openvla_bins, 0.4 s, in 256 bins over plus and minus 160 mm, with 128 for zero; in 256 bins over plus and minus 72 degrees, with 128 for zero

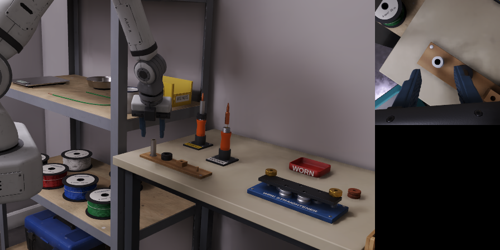R -105 23 1303, -2 79 61, 100 6 -5, 44. Base. Camera 449, 5 -97 -26

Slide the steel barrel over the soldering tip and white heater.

128 147 143 128 128 128 84 128 128 128
